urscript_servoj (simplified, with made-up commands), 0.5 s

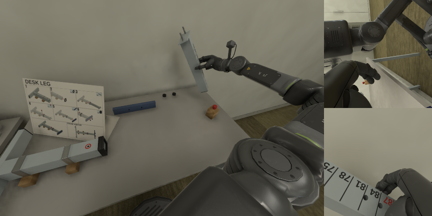R joints 83 102 -84 88 -59 18 -141, 473 -624 289, 74 50 -46, 59 -80 8, 43, tips 11 18 124, 23 76 125, 5 77 125, -10 43 56, -22 42 51. L joints -49 60 61 111 -46 104 31, 216 389 175, 49 -57 -66, 77 64 1, 81, tips 15 2 124, 23 -94 125, 6 -95 125, -10 -41 66, -22 -40 59. Torso joints 284. Base. Head -37 42. Camera 79 -53 578, 56 -45 -70, -61 -79 3
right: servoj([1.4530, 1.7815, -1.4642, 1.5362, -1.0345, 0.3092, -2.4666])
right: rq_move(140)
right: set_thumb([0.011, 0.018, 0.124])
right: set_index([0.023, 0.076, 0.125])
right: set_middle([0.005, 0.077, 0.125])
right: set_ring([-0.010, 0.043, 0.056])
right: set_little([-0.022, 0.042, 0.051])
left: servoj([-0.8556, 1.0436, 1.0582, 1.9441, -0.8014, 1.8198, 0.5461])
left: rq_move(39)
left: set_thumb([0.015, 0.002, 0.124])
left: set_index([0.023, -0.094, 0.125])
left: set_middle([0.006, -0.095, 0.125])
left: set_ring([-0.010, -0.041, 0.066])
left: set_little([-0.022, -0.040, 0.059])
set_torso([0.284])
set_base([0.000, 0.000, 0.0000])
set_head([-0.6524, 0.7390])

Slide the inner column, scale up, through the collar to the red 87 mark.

right: servoj([1.5295, 1.8485, -1.4825, 1.5990, -0.8221, 0.1379, -2.3584])
right: rq_move(178)
right: set_thumb([0.021, 0.060, 0.108])
right: set_index([0.022, 0.054, 0.119])
right: set_middle([0.005, 0.055, 0.118])
right: set_little([-0.021, 0.042, 0.051])
left: servoj([-0.8556, 1.0425, 1.0571, 1.9426, -0.8025, 1.8208, 0.5436])
left: rq_move(38)
left: set_index([0.023, -0.095, 0.125])
left: set_middle([0.006, -0.096, 0.125])
left: set_little([-0.021, -0.040, 0.058])
set_base([0.000, 0.000, 0.0007])
